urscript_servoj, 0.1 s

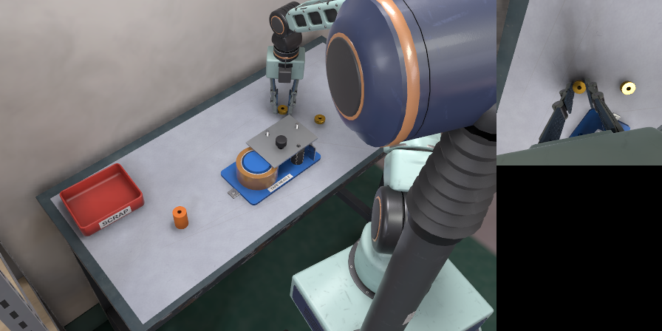R joints 35 62 39 76 -42 57 -135, 617 -135 25, 0 -1 -100, -54 -84 1, 27. Torso joints 354. Base. Camera -235 428 997, 56 -30 -77, -47 -88 0
servoj([0.6175, 1.0777, 0.6846, 1.3288, -0.7414, 0.9871, -2.3578])
rq_move(205)
set_torso([0.354])
set_base([0.000, 0.000, 0.0000])

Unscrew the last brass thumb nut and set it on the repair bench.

servoj([0.6145, 1.0810, 0.6811, 1.3276, -0.7431, 0.9879, -2.3559])
rq_move(175)
set_base([0.000, 0.000, -0.0001])
